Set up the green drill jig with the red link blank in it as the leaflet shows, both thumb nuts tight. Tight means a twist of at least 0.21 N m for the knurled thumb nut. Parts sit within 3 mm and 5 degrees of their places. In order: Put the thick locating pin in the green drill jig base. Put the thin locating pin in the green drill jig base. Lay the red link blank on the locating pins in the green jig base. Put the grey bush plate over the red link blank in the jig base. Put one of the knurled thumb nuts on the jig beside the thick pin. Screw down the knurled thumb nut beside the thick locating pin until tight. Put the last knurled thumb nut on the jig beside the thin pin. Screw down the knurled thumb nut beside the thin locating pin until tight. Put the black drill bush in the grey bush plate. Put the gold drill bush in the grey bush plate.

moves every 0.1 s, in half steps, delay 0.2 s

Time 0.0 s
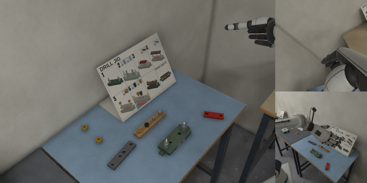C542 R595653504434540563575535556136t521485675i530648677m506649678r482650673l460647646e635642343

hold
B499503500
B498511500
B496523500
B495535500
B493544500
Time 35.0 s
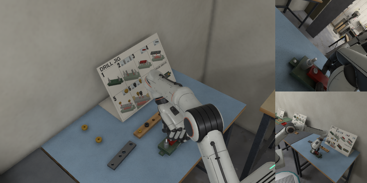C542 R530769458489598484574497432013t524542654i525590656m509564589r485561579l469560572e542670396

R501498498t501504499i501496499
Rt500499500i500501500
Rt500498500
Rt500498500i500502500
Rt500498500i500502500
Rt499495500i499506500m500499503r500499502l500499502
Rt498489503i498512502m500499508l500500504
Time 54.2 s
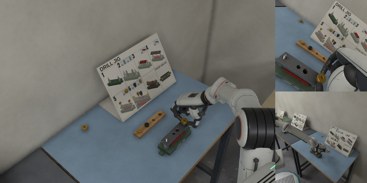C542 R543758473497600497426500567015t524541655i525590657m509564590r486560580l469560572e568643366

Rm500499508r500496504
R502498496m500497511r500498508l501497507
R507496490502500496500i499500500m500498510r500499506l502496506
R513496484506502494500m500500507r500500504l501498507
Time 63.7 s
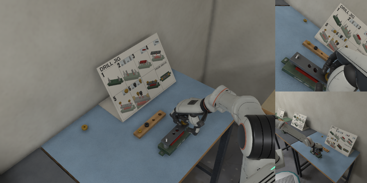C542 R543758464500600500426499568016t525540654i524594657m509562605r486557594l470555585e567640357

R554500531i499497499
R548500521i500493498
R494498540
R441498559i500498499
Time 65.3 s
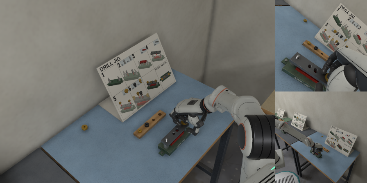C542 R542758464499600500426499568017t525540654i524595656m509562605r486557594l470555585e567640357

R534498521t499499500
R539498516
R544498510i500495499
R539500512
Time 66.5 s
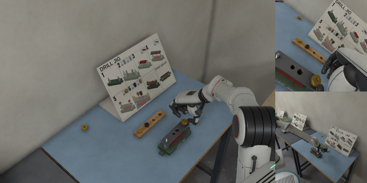C542 R543758476500600499426501567020t520537655i524594656m509562605r486557594l470555585e568644368

R511498492t503503500
Rt500501500
Rt499500500
hold
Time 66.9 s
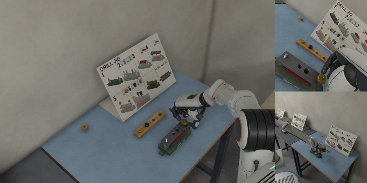C542 R543758472500600499426500567018t525539655i524594656m509562605r486557594l470555585e568643364

Rt499502500i500497500
R499500497500502500500t500504500i501495500
R499500497500504500500t500504500
R499498497500504500500t500503500i500495500
R502498496500508500500t500498500i500499500
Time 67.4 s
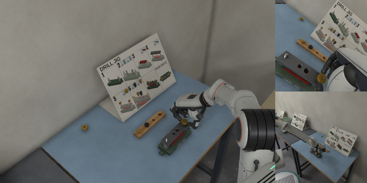C542 R543758472500600499427501568015t524541655i524592656m509562605r486557594l470555585e568643364

R502498496500524500500t501504497i501494497m500500498r500500498l500500498
R502498496500542500500t501511495i502488494m500499495r500500496l500500496
R502498496503548499500t502516494i503483492l501500496
R502496496503544499500m500500495r499500496l501501496
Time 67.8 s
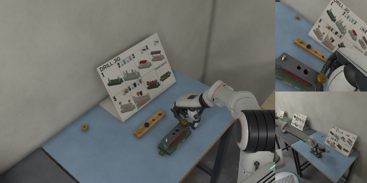C542 R543759472500600498434501575012t524542654i525590657m509562605r486557593l470555584e567642362

R502496496501536498500t502516494i503483492m500500495r499500496l501501496
R501496498501528498500r500500496
R501496498501526498500m500500496r500501496l500501497
R502496496501526498500i503483493m500500496r500501496l500501497
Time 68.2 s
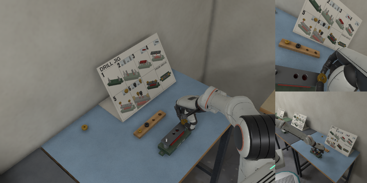C542 R543759472499600498461501592009t524544654i525589656m509562598r486557588l470556579e565640356

R502496496501526498500
R502496496502526501500m500501496r500501496l500501497
R502498496502526501500
R500498496501526498500
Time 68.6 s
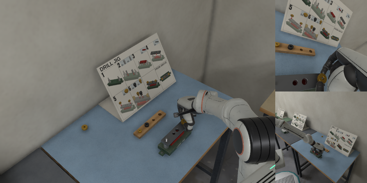C542 R543759472500600498480501598009t524544654i525589656m509561593r486558583l469557575e564639354

R500498496499526497500i503483492m500502498r499502499l500501499
R502498496498526499500
R502498496500526500500
R502498496500528500500
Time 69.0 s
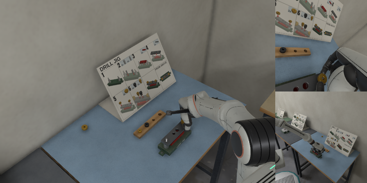C542 R543759472500600499500501600010t523545654i525589656m509563590r486559580l469559573e562638353

R502498496500536500500
R505498496498548499500
R505498496499556497500
R506498494499566497500
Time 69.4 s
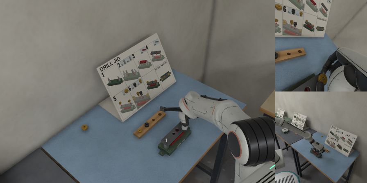C542 R542759472499600499521501598010t523545654i525588656m509564589r486560580l469559573e561639353

R506498494499578497500
R504498493498586499500
R498498495498586499500
R498500495498564499500t507516493r500501499
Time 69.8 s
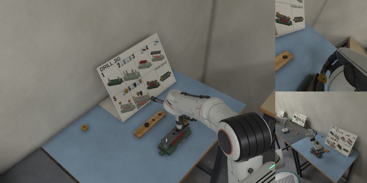C542 R543758472500600500565501576010t522544654i525588656m509564589r486560580l469559573e556641359

R499500493498530499500
hold
hold
Rt504515494i502485493
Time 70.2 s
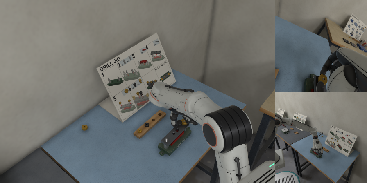C542 R543758472500600500592500540010t523545654i526588656m509564589r486561580l469559572e550646368

Rt502507498i501492497
R503498490t500499500i500499500
R502496492i500501500
R500496491t500499500i500501500
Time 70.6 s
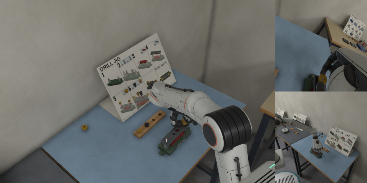C542 R543758472500600500591500540010t523544654i526588657m509564589r486561579l469559572e550646369

Rt500499499i500501499
Rt500497500i500502499
Rt499491502i498509499m500498507r500497504l500500503
Rt500492501i498510499m500499508r500497509l500499505
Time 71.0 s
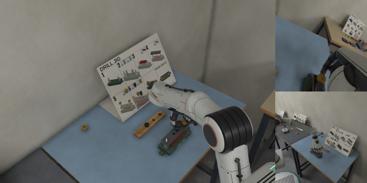C542 R543758471500600500592500540014t524542654i525591657m509564589r486561579l469559572e550646368

Ri498507500m500499508r500500507l502496506
Ri500501500m500500508r500499504l501497507
R498494499500498500500m500499507r500500503l500500504
R475476496500490500500m500499506l500501504
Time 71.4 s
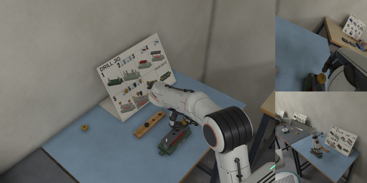C542 R543758471500600499592500540026t523534655i523601656m509563597r486559587l469556578e550646368

R447458492500480500500r500500503l501500502
R415464489500466500500m500500502r500500503l501499503
R388482488500456500500r500500503
R377494489500452500500r500500502
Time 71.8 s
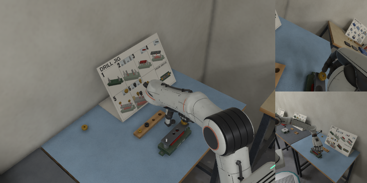C542 R535752471500600500587500550026t524534655i524601656m509562605r486558591l469556583e549645366

R375496492499450502500r500499502
R380498495501450503500
R380500499501450503500
R379502501501450503500
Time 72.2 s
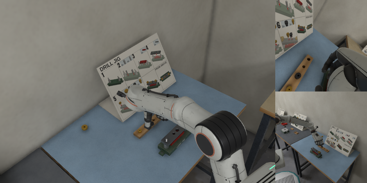C542 R508751469501600499563500577026t524534655i524600656m509562605r486557594l469556585e544645362

R377504505500450504500
R380504508500452504500
R381506511501452503500
R382510514503450504500
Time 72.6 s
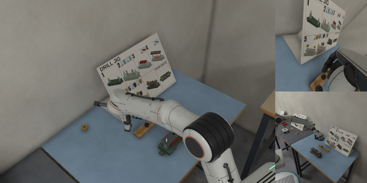C542 R481752470502600498531501595026t524534655i524600656m509562605r486557594l469556585e538647364

R381512518502450505500
R383514519502452505500
R383520524502452505500
R388528526502452505500
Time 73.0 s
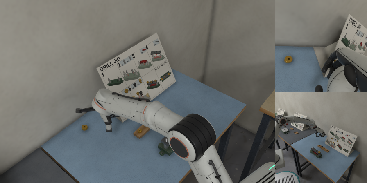C542 R454755473502600499494502600026t524534655i524600656m509562605r486557594l469556585e529654369

R392536528502454505500
R415550523502466505500
R445558518502478505500
R474538511502488505500
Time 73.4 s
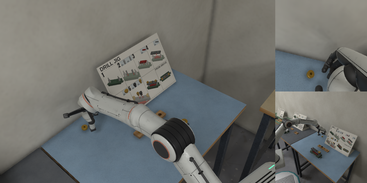C542 R430762479503600499460502592026t524534655i524600656m509562605r486557594l469556585e518668378

hold
R504496502
hold
hold
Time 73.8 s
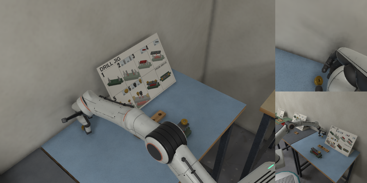C542 R424769481501600499453502588026t524534655i524600656m509562605r486557594l469556585e514677383

hold
R504498500
hold
R504498500
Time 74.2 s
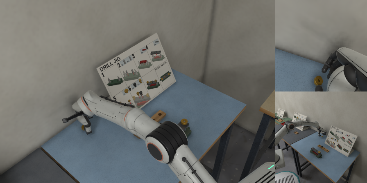C542 R425769481501600499453501589026t524534655i524600656m509562605r486557594l469556585e514676383

hold
hold
hold
R503512499t500506500i500495500
R504526497502500501500
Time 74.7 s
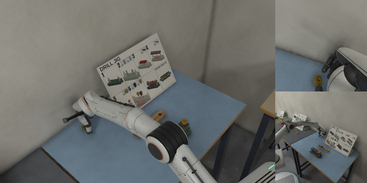C542 R425769481501600499454501589026t524534655i524600656m509562605r486557594l469556585e514676383

R504528497i500495500
R501518498t501502500i501495500
R503508499t501501500i501495500
R503502499t501502500i501495500
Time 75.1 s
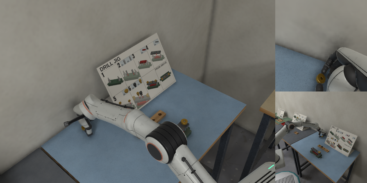C542 R425774481500600500454500589017t524539655i524595656m509562605r486557594l469556585e514677383

Rt500502500i500495500
Rt500503500i500495500
Rt500499500i499500500
Rt500504498i501495498m500500498r500500498l501500498
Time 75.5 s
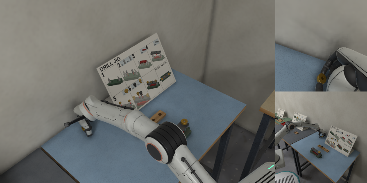C542 R425775481500600500454500589013t525541655i525589657m509562605r486557594l469556585e514677383

R503494499t501510496i502490495m500499495r500500496l501500496
R508472498500498500500t501514494i502486493r500500496
R519446494500494500500i502488494m500500495r500500496l501501496
R546430486500486500500t501515495i502486494m500500495r500500496l501501496
R572430475499478502500r500500496
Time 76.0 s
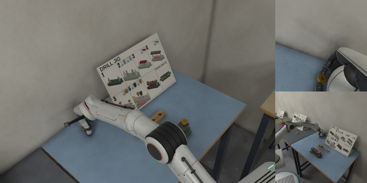C542 R425773481500600500453500588010t524542654i525587656m509561601r486557590l470556581e514676383

R587440474499474502500t502514495m500500496r500501496l500501497
R587456474498474499500m500500496r500501496l500501497
R585470473496476498500
R580476473496476500500m500501496r499501496l500501497
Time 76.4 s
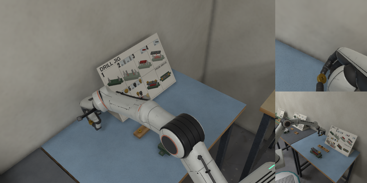C542 R438759476499600501441499580010t524543654i525587656m509561596r486557586l470557577e526661377

R577480475496476500500
R579482476498476499500
R579486474498476499500m500502498r500502499l500501499
R583488472496476498500
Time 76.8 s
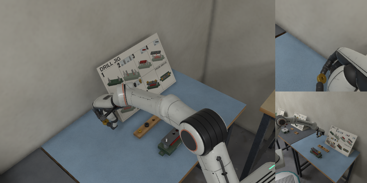C542 R455754470500600501427499568010t524543654i525587656m509562591r486558581l469559574e538651371

R589488470496474498500
R594490469496472500500r499502499
R602492466496468500500
R607494466496468498500
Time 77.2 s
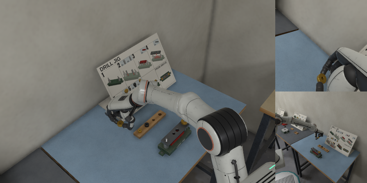C542 R473751464500600501415499553011t524543654i525587656m509564589r486560580l469560573e547645366

R613496463496466498500
R617498460496464498500
R613502463495464497500
R607508466495466497500
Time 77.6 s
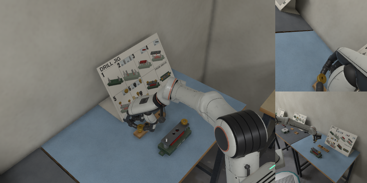C542 R496750457499600501405499531011t524543654i525587656m509564589r485561580l469560573e557642361

R583516472495474497500
R556520480495484497500
R528514490495492497500
hold
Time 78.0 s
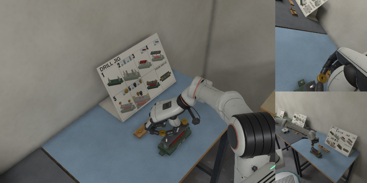C542 R517751449498600501400498507011t524543654i525587656m509564589r485561580l469560573e563641360

hold
hold
hold
R498502499
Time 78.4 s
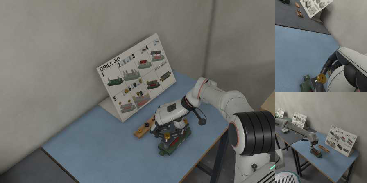C542 R521753448499600499400499504011t524543654i525587656m509564589r485561580l469560573e563641361

R496506498
R498510499
R501510498
R501514498
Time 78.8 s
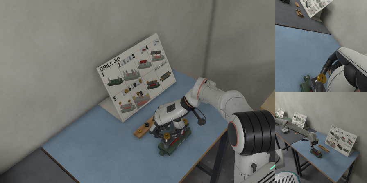C542 R520754448500600499400500504011t524543654i525587656m509564589r485561580l469560573e563642362

R501516498500506500500
R501510498500538500500
R503500499502572501500
R505500498502582501500
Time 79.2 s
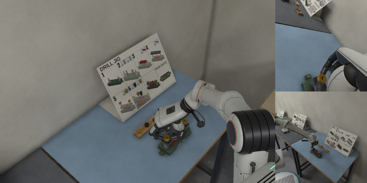C542 R520758448500600498400500506011t525543654i525587656m509564589r485561580l469560573e563642363

R504500497503580499500
R504500497503556499500
R503498499503526499500
hold
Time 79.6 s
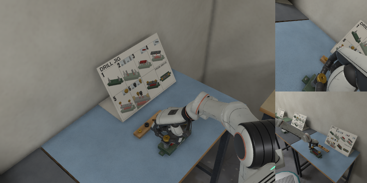C542 R521758448499600498419500558011t525543654i525587655m509564589r485561580l469560573e563637349

R501500498
Rt502514495i502487494
Rt501507498i501494498
Rt500499500i500499500
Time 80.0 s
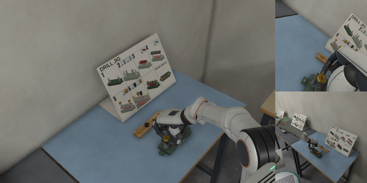C542 R521758448499600499426500567011t524543654i525587656m509564589r485561580l469560573e564637345

Ri500501500
Rt500498500i500501500
Rt500498500i500502500
Rt500497500i500503499
Rt500497500i500503500
Rt500499500i500503500m500500501r500500501l500500501
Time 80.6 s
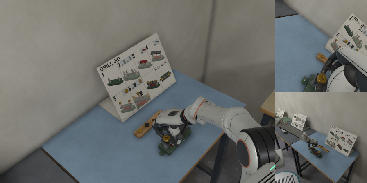C542 R521758448499600499426500567016t524540654i525590656m509564589r485561580l469560573e564637345

Ri499503500m500499507r501497504l500500504
Ri499502500m500499508r501497509l500497507
R507498495m500500508r500499506l502495506
R513496489m499500508r500499504l502497505
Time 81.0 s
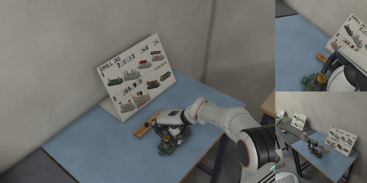C542 R521758448499600499426500567019t524538654i524594656m509563593r486559582l468560575e564637345

R521494491i500500501m499499507r500500503l501498504
R527496501498500499500m500498506
R536498508m500499503r500500503l500500503
R547500509i501494498r500500503
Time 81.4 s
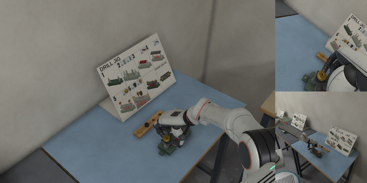C542 R524757447499600499426500567021t524538654i523599658m508563603r486558589l470555582e564636343

R515500526i501494498
R455500558
R435500545i499500500r500500501
R463500494i500501500
